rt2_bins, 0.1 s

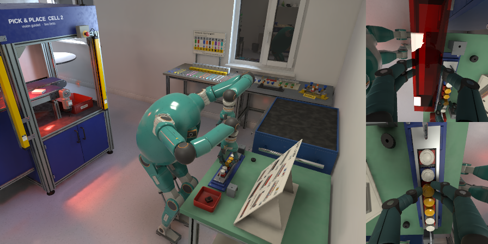R 440 -155 71, 1 1 -100, -100 -2 -1, 15, tips 0 -16 145, 12 15 146, -12 17 146. L 343 48 134, 1 0 -100, 100 1 1, 40, tips 0 29 145, 12 -28 146, -12 -28 146. Base. Camera 773 -1204 874, -45 77 -46, 86 51 1

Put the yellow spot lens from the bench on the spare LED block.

0 128 128 127 128 128 128 254 128 128 128 128 128 128 128 128 128 128 128 128 128 128 128 204 128 128 128 128 128 128 128 128 128 128 128 128
